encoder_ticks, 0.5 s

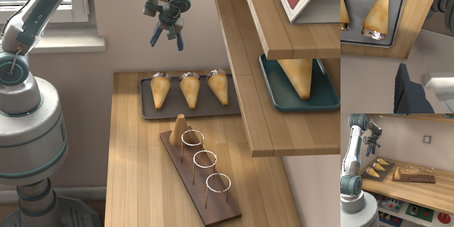R joints 3 32 88 21 78 -84, 561 61 249, -27 37 -89, -91 21 36, 90. Torso joints 241. Base. Camera 149 -1480 1291, 22 72 -66, 96 -29 0
2081,2416,3051,2288,2933,1087,90,241,0,0,2048

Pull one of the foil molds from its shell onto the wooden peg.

2081,2414,3048,2288,2938,1088,90,188,0,0,2048
